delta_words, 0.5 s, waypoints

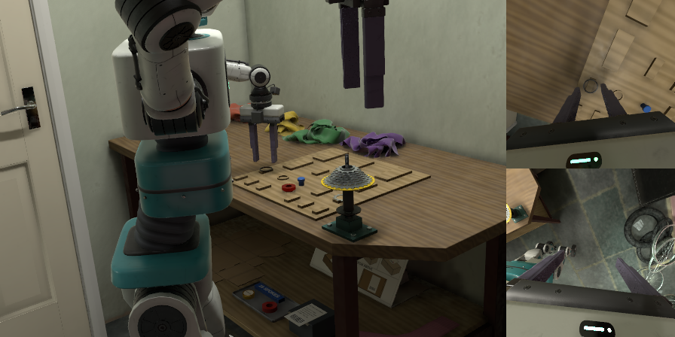R 140 190 884, 0 100 0, 6 0 -100, 128. L -10 595 1868, 0 100 0, 91 0 -41, 50. Base. Camera 650, -3 32 95, 100 8 0

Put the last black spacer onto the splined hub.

R right 0 L right 1 down 26 B500500500
